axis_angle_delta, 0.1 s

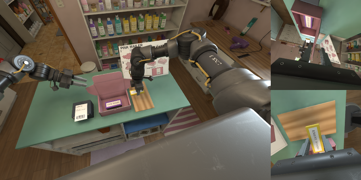R 526 -175 114, 0 0 -100, -100 6 0, 39. L 616 139 228, -8 -79 -61, 100 -7 -3, 30. Base. Camera 119 -23 731, 55 -19 -81, -32 -95 0

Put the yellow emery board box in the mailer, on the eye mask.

right position: -0.4 5.4 -0.4; rotation: 0.72 0.70 -0.04 0.2; gripper: 3.3
left position: 0.0 0.0 0.0
base: 0.0 0.0 0.0
